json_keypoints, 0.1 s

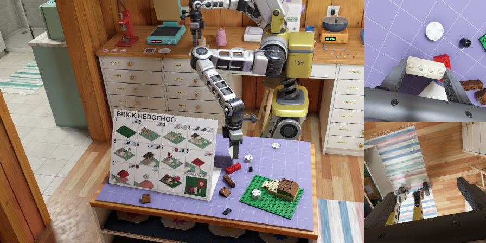R 488 -285 229, 0 0 -100, 0 -100 0, 110. L 172 498 70, 1 0 -100, -33 94 0, 63. Base. Camera 3 1707 1019, 25 -80 -55, -97 -25 -8
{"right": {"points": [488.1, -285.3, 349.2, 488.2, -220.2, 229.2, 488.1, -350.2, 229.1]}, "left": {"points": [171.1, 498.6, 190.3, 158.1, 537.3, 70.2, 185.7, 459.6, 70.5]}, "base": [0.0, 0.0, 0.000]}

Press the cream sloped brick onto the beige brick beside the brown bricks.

{"right": {"points": [488.3, -285.0, 349.0, 488.4, -219.9, 229.1, 488.3, -349.9, 229.0]}, "left": {"points": [125.8, 533.4, 196.8, 118.9, 569.3, 76.9, 132.7, 498.1, 76.8]}, "base": [-0.1, 0.0, 0.000]}
